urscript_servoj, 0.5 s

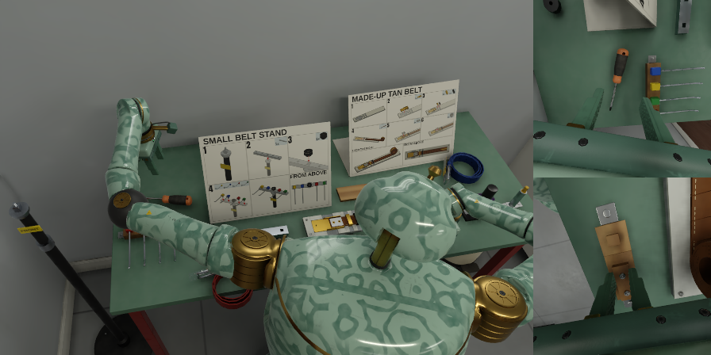R joints 84 50 -105 102 -125 81 -82, 446 -263 29, 0 0 -100, 92 39 0, 20. L joints 73 83 -59 70 -129 121 -138, 388 621 214, 2 -14 -99, -99 -12 0, 52. Torso joints 377. Base. Camera -340 147 1188, 61 11 -79, 21 -98 3
servoj([1.4679, 0.8788, -1.8263, 1.7717, -2.1865, 1.4219, -1.4326]) # right
rq_move(210) # right
servoj([1.2662, 1.4562, -1.0282, 1.2190, -2.2525, 2.1166, -2.4172]) # left
rq_move(135) # left
set_torso([0.377])
set_base([0.000, 0.000, 0.0000])

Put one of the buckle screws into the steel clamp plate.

servoj([1.4603, 0.8740, -1.8263, 1.7630, -2.1885, 1.4135, -1.4311]) # right
servoj([1.2661, 1.4570, -1.0280, 1.2198, -2.2520, 2.1165, -2.4170]) # left
set_base([0.000, 0.000, 0.0001])
